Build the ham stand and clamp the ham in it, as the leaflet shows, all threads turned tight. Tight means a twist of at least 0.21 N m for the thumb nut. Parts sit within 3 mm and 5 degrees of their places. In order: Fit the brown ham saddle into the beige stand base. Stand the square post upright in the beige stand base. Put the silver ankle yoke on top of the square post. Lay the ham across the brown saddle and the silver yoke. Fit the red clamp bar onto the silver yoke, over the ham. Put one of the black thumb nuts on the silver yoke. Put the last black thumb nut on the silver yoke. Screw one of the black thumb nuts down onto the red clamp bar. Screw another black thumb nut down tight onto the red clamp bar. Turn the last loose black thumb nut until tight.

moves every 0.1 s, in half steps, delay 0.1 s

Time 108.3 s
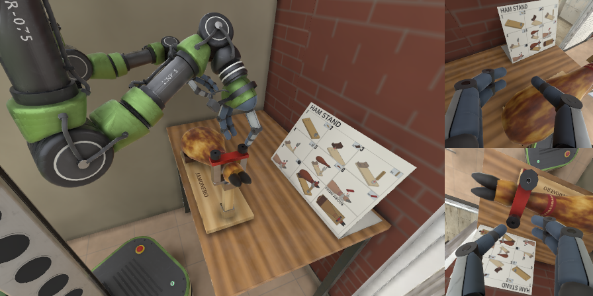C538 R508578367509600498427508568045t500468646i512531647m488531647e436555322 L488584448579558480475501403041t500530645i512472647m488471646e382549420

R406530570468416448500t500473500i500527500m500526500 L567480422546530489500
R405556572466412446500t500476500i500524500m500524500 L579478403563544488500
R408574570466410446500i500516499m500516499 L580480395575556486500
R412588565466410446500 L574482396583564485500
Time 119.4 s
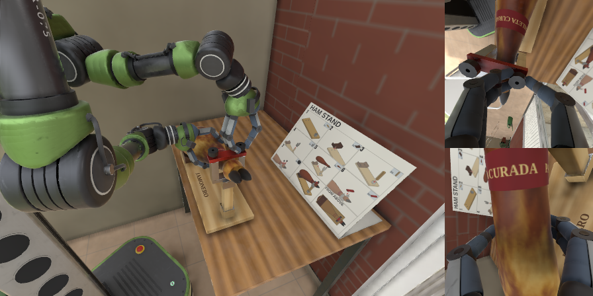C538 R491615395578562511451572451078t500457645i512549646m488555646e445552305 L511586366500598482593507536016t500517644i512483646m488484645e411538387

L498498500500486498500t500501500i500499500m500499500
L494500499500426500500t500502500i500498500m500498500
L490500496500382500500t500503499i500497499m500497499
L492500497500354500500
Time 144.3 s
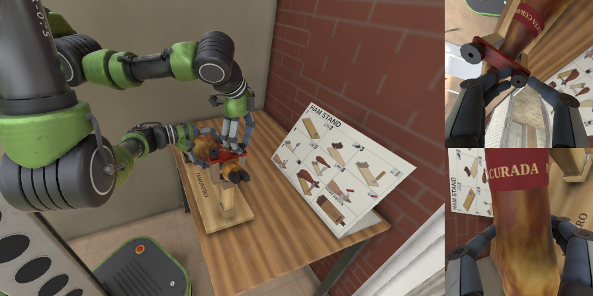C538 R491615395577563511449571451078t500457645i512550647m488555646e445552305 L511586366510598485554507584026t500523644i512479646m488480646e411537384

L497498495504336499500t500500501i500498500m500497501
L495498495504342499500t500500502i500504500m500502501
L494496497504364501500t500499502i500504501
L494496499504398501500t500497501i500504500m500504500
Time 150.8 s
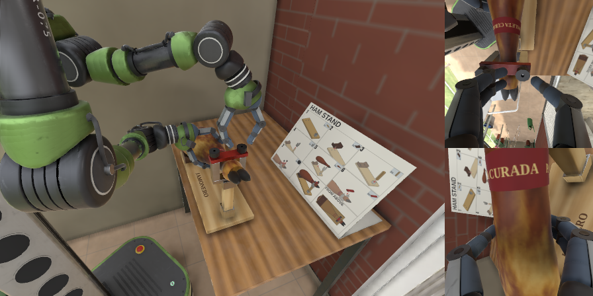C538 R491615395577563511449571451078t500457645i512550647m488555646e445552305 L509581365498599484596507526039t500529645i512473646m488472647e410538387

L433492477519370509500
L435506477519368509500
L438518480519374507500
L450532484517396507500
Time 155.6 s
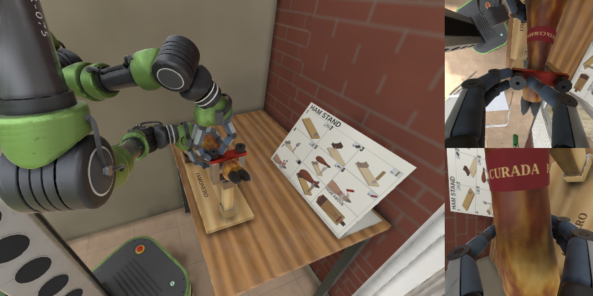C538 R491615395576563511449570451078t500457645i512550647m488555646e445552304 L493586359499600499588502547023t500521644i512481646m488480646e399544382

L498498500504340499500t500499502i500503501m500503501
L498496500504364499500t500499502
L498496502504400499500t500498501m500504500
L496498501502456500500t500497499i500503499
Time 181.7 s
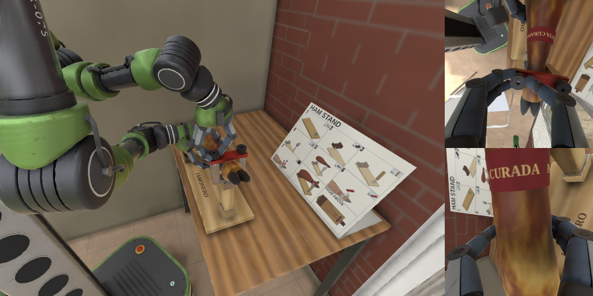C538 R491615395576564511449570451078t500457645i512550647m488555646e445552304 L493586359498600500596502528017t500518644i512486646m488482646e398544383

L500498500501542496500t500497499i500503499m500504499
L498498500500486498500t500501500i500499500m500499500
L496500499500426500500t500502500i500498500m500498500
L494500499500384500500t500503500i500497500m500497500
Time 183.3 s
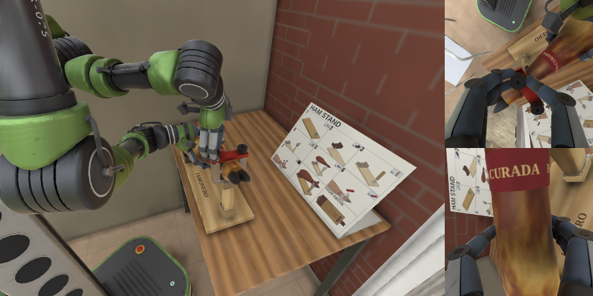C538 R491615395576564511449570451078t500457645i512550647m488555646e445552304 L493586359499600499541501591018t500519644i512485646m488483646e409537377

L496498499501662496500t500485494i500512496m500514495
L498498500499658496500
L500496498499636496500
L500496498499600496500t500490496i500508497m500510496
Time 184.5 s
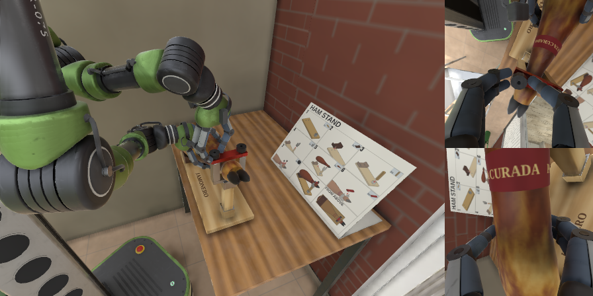C538 R491615395576564511449570451078t500457645i512550647m488555646e445552304 L493586359499600499568502573028t500524645i512480646m488478647e401542381

L498498502504364499500
L498496502504400501500t500496500i500503500
L496498501502456500500i500503499m500502499
L496500499502512500500t500492497i500507497m500507497
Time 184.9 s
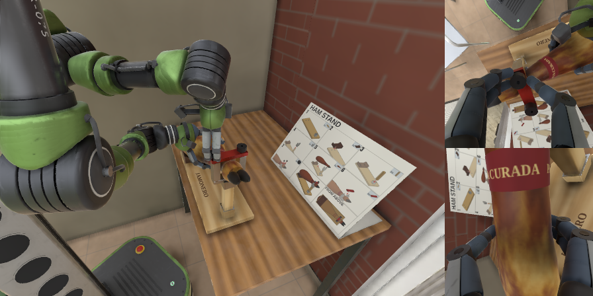C538 R491615395576564511449570451078t500457645i512550647m488555646e445552304 L493586360500600500505500600022t500521646i512483647m488481647e412534376

L496500497500572500500t500487495i500510496m500511496
L496500497500618500500t500486495i500510497m500512496
L498500500500646498500t500486495i500509497m500513496
L498498500500658498500m500514495
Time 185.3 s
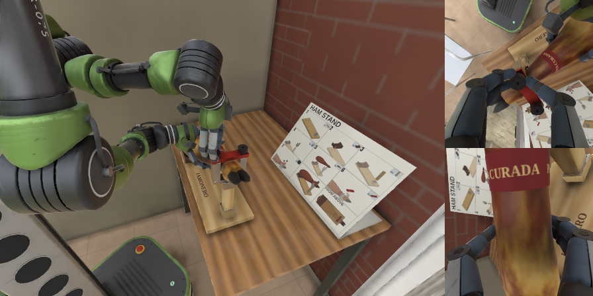C538 R491615395576564511449570451078t500457645i512550647m488555646e445552304 L493586359499600499541501591017t500518644i512487645m488482646e409537377

L498498500500662498500t500489496i500506498m500513496
L498498498501658496500i500507498
L498498498499634496500
L500496500499600494500t500491497i500505498m500510497
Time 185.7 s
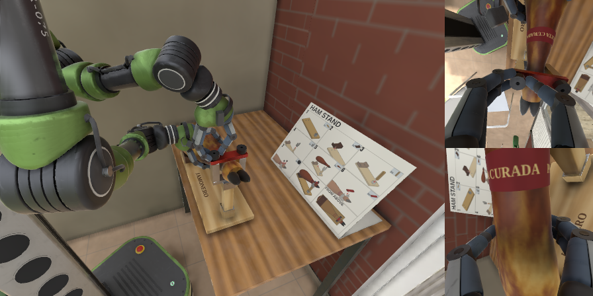C538 R491615395576564511449570451078t500457645i512550647m488556646e445552304 L493586359498600500596502528017t500518644i512487646m488482647e398544383

L500496500501542496500t500497499i500502499m500503499
L498498500500486498500t500501500i500499500m500499500
L496500499500428500500t500502500i500498500m500498500
R494490497500498502500 L494500499500384500500t500503500i500496500m500497500
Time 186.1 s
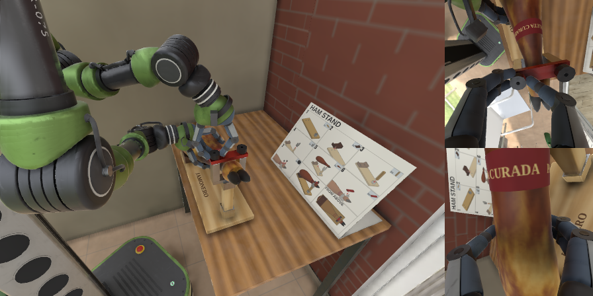C538 R491615395576564511449570451078t500457645i512550647m488556646e445552304 L494586359499600500600501507020t500520645i512486646m488481647e395546386

L494500499500356500500t500504500i500495500m500496500
L498500500502342498500
R496492497 L498500500504338499500i500497500
L498498500504340499500t500497501i500501501m500506500
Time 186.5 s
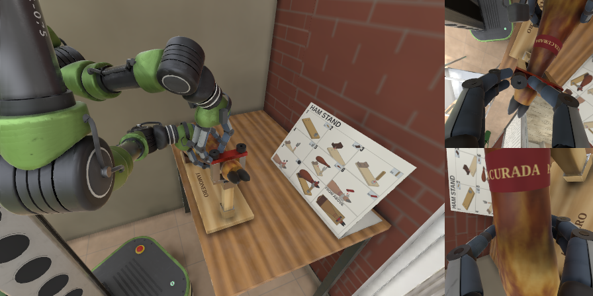C538 R491615395576564512449571451078t500457645i512550647m488555646e445552303 L493586359499600499568502573028t500524645i512481646m488477647e401542381

L498498502504364499500i500502501
L498496502504398499500t500496500
L496498501504450501500i500502499m500503499
L496498499502498500500t500492497i500506498m500507497
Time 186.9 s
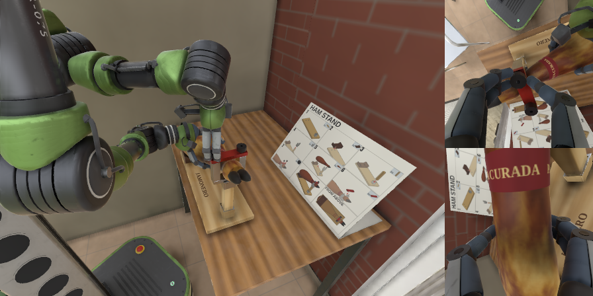C538 R492615395576564512449571451078t500457645i512550647m488556646e445552303 L493586360500600500504500600022t500521646i512482647m488482647e412534376

L496500497500556500500t500488496i500509497m500511496
L496500497498602500500t500487495i500509497m500511496
L496500497500632500500t500487495i500509497m500512496
L498500500500644498500i500509497
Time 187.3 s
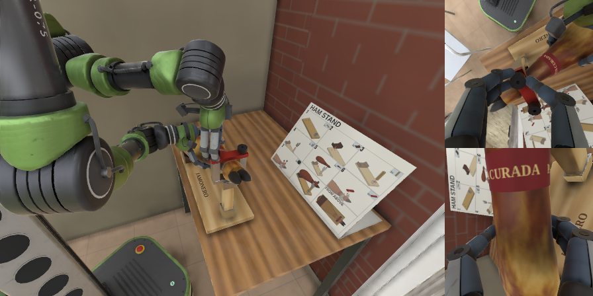C538 R492615395576564512449570451078t500457645i512550647m488556646e445552303 L493586359499600499533501595018t500519645i512485646m488483647e410536376

L498498500500648498500
L498498500501644496500t500488496
L498498500501618496500
L498498500501584496500
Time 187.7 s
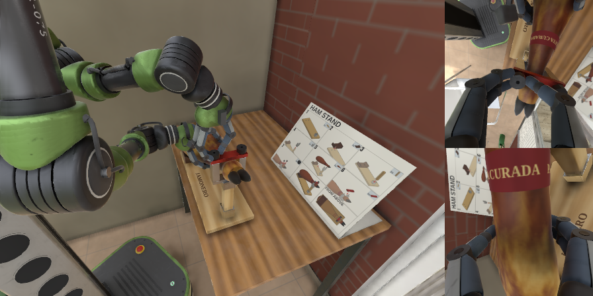C538 R492615395576564512449571451078t500457645i512550647m488556646e445552303 L493586359498600500590502543018t500519645i512485646m488483647e399543382

L498498498501548496500
L498498498500524498500
Lt500489496i500508497m500511496
hold
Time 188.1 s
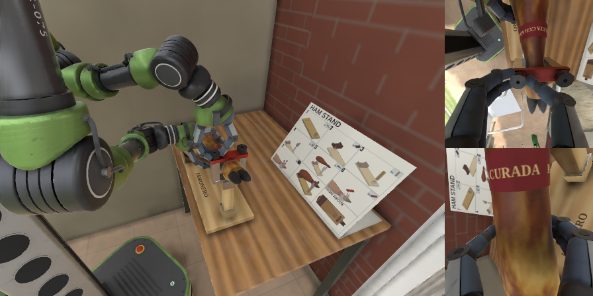C538 R492615395576564512449571451078t500457645i512550647m488556646e445552303 L494586359500600500599500516018t500519645i512485646m488483647e396546385

hold
hold
L496498497500486500500t500492497i500506498m500508497
L494498499500468500500t500497499i500502499m500503499
L494498499500430500500t500501500i500499500m500499500
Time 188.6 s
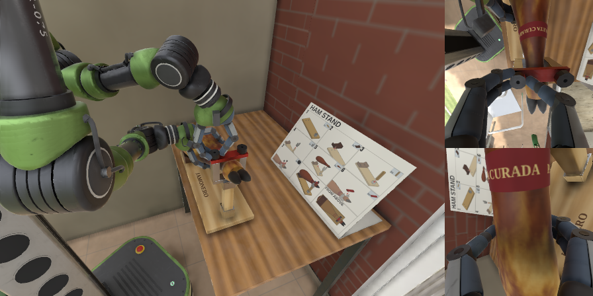C538 R492615395576564512449571451078t500457645i512550647m488556646e445552303 L494586359500600500598500519018t500519645i512485646m488483647e396546385

L494500499500394500500t500502500i500498500m500498500
L496498497500368500500t500503500i500496500m500497500
L496500499502356498500t500504500i500495500m500496500
L498500500502352498500t500505500i500492500m500494500
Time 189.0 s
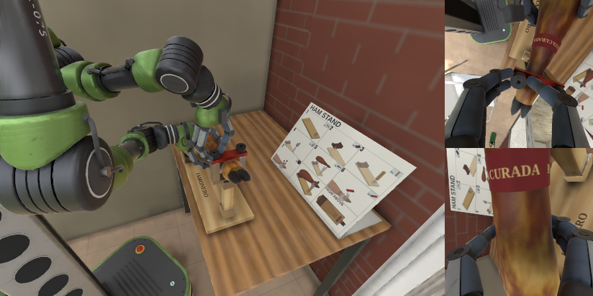C538 R491615395576564512449571451078t500457645i512550647m488556646e445552303 L493586359499600499574502567024t500522645i512482646m488480647e400543381

L498500500504356499500
L498498500504382501500
L496498501504414501500
L496498501502450500500
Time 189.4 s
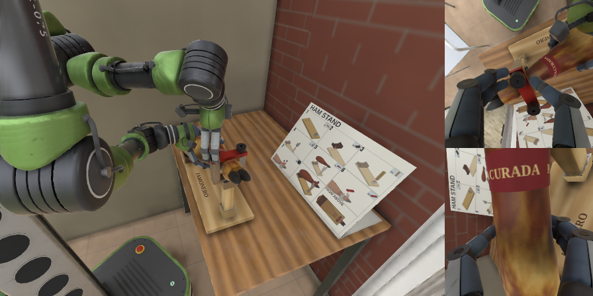C538 R492615395576564512449571451078t500457645i512550647m488556646e445552303 L493586360500600500510500600034t500527645i512475646m488475647e411535376

hold
hold
hold
hold
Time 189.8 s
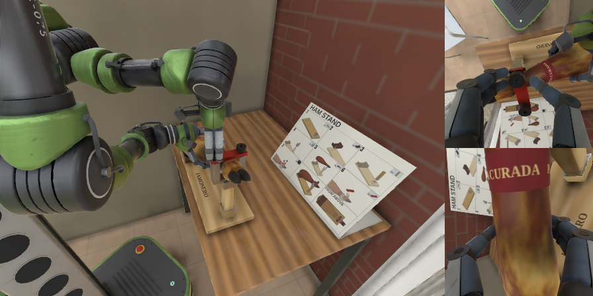C538 R491615395576564512449571451078t500457645i512550647m488556646e445552303 L493586360500600500494500600035t500527645i512475646m488475647e414532375

hold
hold
hold
L496502497
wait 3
L496502497t500497501i500503501m500505500
Lt500496501i500504501
Lt500496500i500504500m500506499
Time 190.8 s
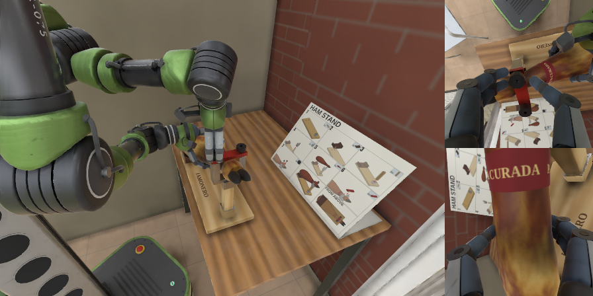C538 R491615395576564512449571451078t500457645i512550647m488556646e445552303 L493586360500600500494500600034t500526645i512475646m488475647e414532375

Lt500495500i500506500m500506500
Lt500498500i500501500m500501500
L496502499500502500500t500492497i500506498m500505498
L496502499500512500500t500485494i500512496m500512496
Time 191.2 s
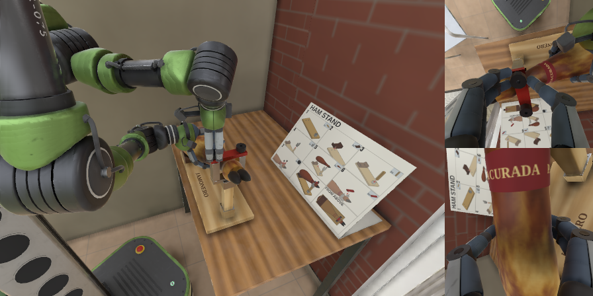C538 R491615395576564512449571451078t500457645i512550647m488556646e445552303 L493586360500600500494500600023t500521646i512481647m488481647e414532375

L496500499500526500500t500489496i500509497m500510497
L498500498500556498500
L498500498500586498500t500489497i500508498m500510497
L496500497500608498500t500487495i500509497m500511496
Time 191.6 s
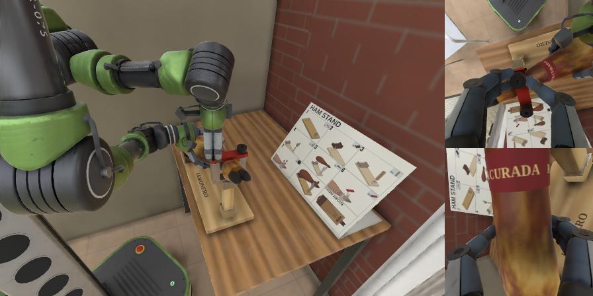C538 R492615395576564512449570451078t500457645i512550647m488556646e445552303 L493587360499600500506500600018t500518644i512484646m488483646e412534375

L496500499500618500500
L496500499500622498500t500489496i500508497m500510497
L498500500500618498500
L498500500500598498500t500487495i500510496m500512496
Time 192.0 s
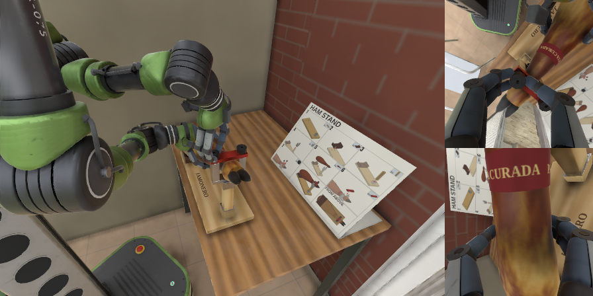C538 R491615395576564512449571451078t500457645i512550647m488556646e445552303 L493587359499600499562501578017t500517644i512484646m488483646e404540379

L498500498500570498500t500486494i500511496m500513495
L496500497500542498500
hold
Lt500486495
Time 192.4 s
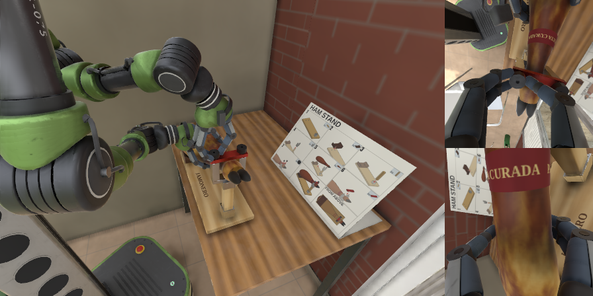C538 R491615395576564512449570451078t500457645i512550647m488556646e445552303 L493587359499600500590501544017t500517644i512484646m488483646e398544382

hold
hold
hold
L496500497500506500500
L496500497500512500500
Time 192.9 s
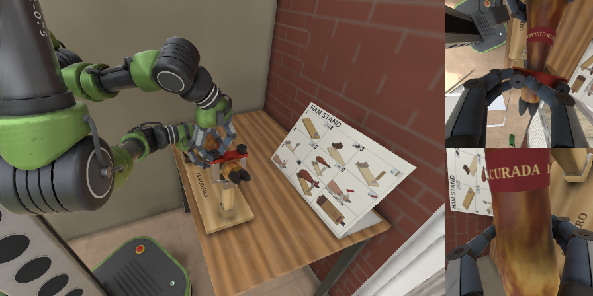C538 R491615395576564512449571451078t500457645i512550647m488556646e445552303 L493587359500600500591500541017t500518644i512484646m488483646e398544383

L496500497500524500500
L496498499500534498500
L496498497500534498500
L496500497500528498500t500487495i500510496m500511496
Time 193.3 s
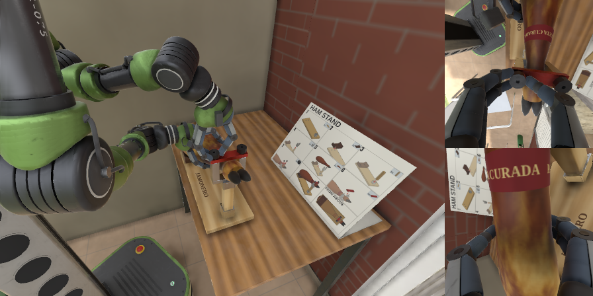C538 R492615395576564512449571451078t500457645i512550647m488556646e445552303 L493587359500600500595500530017t500518644i512484646m488483646e397545383

hold
hold
hold
hold
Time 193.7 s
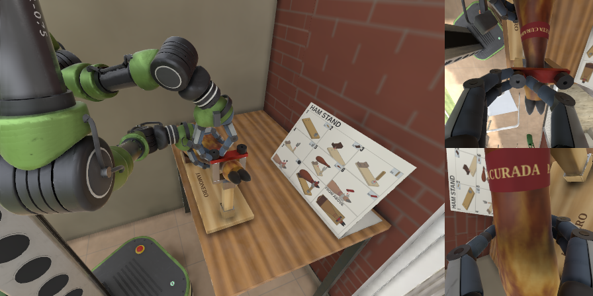C538 R491615395576564512449571451078t500457645i512550647m488556646e445552303 L494587359500600500598500522018t500518644i512483646m488483646e396546384

L496498497500496500500t500489496i500509497m500509497
L496498497500488500500t500496499i500503499m500503499
Lt500501500i500499500m500499500
Lt500502500i500498500m500498500
L496492499500496500500t500503500i500497500m500497500
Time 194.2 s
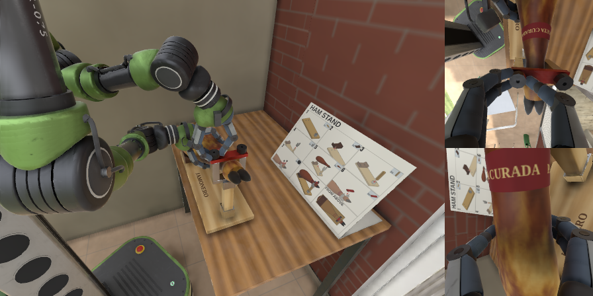C538 R491615395576564512449571451078t500457645i512550647m488556646e445552303 L494586359500600500596500527020t500519645i512482646m488482646e396545384

L498484500500494500500t500504500i500496500m500496500
L506472503500478500500t500509500i500492500m500492500
L515464505502456500500t500507500
L531464511502426500500i500495500m500495500
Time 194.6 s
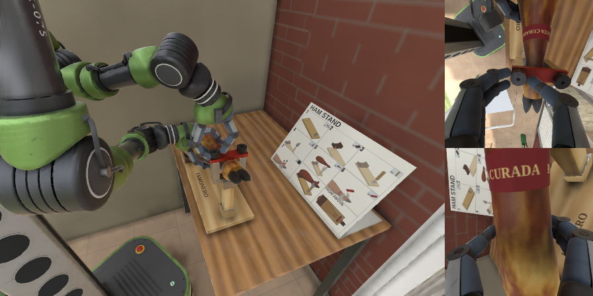C538 R491615395576564512449571451078t500457645i512550647m488556646e445552303 L494584359500600500595500531030t500525645i512478646m488477646e397545384

L542470515502398500500
L554482519500380500500
L560492520500370500500m500499500
L557506521502370500500
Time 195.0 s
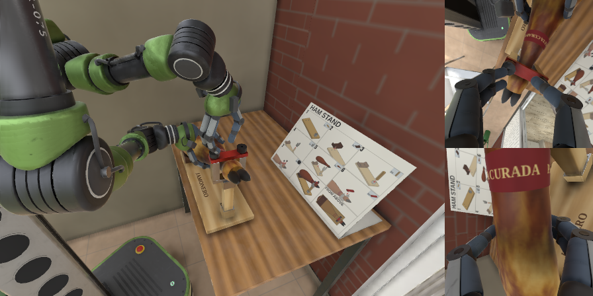C538 R491615395576564512449571451078t500457645i512550647m488556646e445552303 L500580361499600499571501571039t500529645i512473646m488473646e408538379

L552516519502380498500
L540528517504404499500
L524534512502430498500
L511532508502458500500
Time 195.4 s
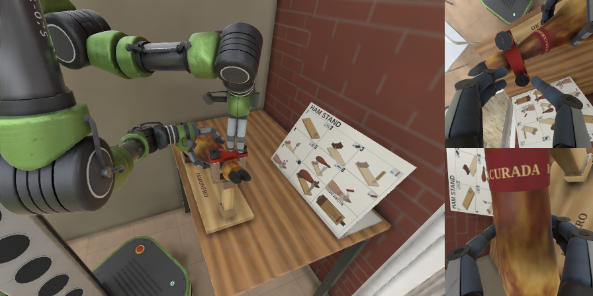C538 R492615395576564512449571451078t500457645i512550647m488556646e445552303 L509582364500600499513501599039t500529645i512473646m488472646e425522375

L502526502
hold
hold
hold
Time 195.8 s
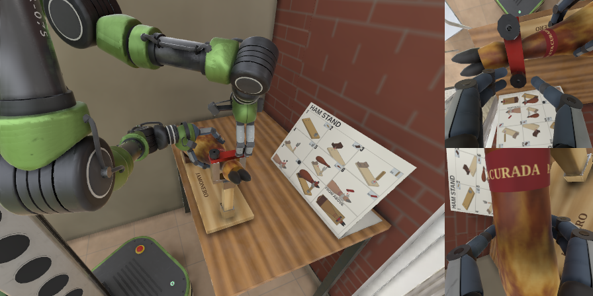C538 R492615395576564512449571451078t500457645i512550647m488556646e445552303 L511586365499600500494500600039t500529645i512473646m488472646e432513374

hold
hold
L496502501t500493500i500507500m500508500
Lt500489500i500510500m500511500
Lt500499500i500501500m500501500
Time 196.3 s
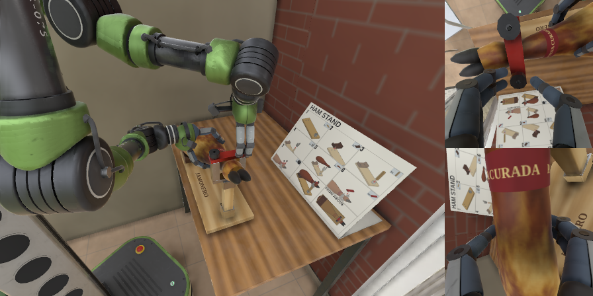C538 R492615395576564512449570451078t500457645i512550647m488556646e445552303 L511586365499600500494500600033t500526645i512476646m488476647e432513374

L498500502t500491497i500507498m500508498
Lt500498500i500501500m500501500
L496500499500502498500t500490498i500507499m500509498
L496500499500510498500t500484494i500513496m500514495
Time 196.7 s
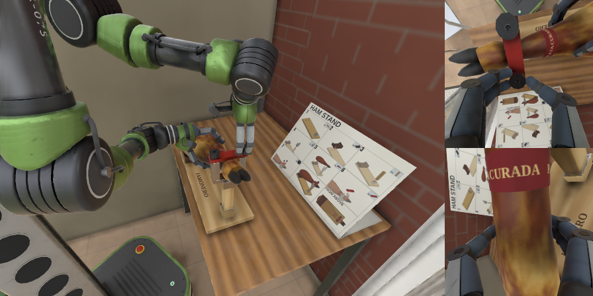C538 R492615395576564512449570451078t500457645i512550647m488556646e445552303 L511586366499600500494500600022t500519644i512481646m488481646e432513374

L496502499500524500500t500478489i500518493m500519492
L496500497500550500500t500480490
L498500498500576500500t500479491i500518494m500519493
L496500499500594498500t500480491
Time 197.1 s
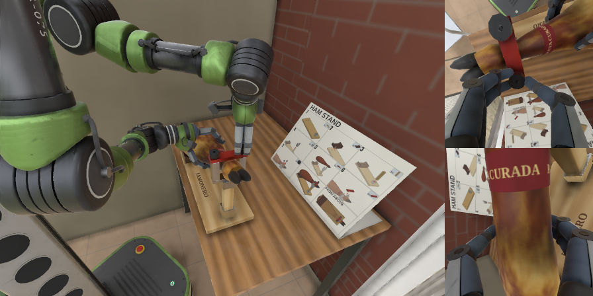C538 R492615395576564512449570451078t500457645i512550647m488556646e445552303 L511587366499600500510500599016t500516643i512483645m488483645e429517375

L496500499500604498500
L496500499500606498500i500517493
L496500499500608498500
L496500499500608498500t500482492i500515494m500517494
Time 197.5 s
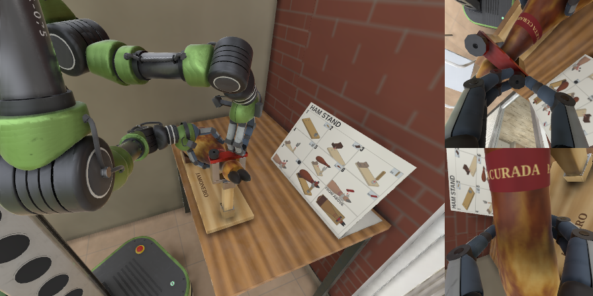C538 R491615395576564512449570451078t500457645i512550647m488556646e445552303 L511587366499600499561501579016t500516643i512484646m488483646e420528378

L496500499500604498500m500516494
L496500499502586498500i500514494
L496500499500562498500t500483493m500515494
L496500499500538498500
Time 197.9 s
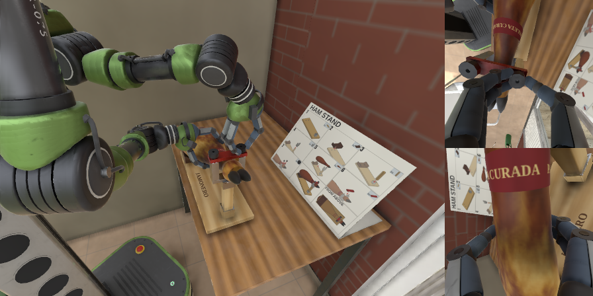C538 R492615395576564512449570451078t500457645i512550647m488556646e445552303 L511587366499600500592501538016t500516643i512483646m488484646e413535382

hold
L496500499m500513495
hold
hold
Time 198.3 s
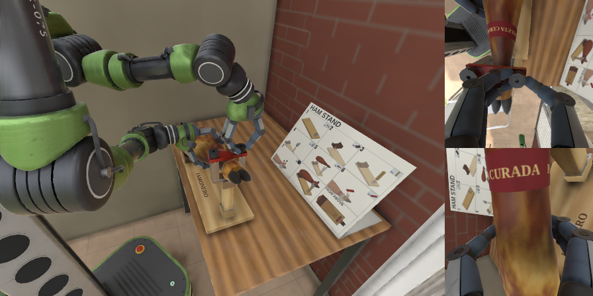C538 R491615395576564512449571451078t500457645i512550647m488556646e445552303 L512586366500600500596500528016t500516643i512482646m488484646e411537384

hold
L496500499500506500500
L496500499500512500500
L496500499500524500500
L496500499500534498500
L496500499500534498500
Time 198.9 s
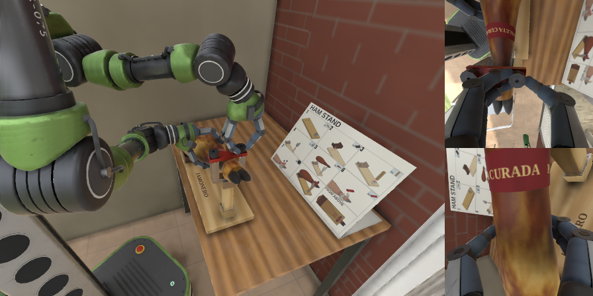C538 R492615395576564512449571451078t500457645i512550647m488556646e445552303 L512587366499600500598501522016t500516643i512482646m488484646e411537384

L496500499500528498500
L496500499500518500500
Li500517493
hold
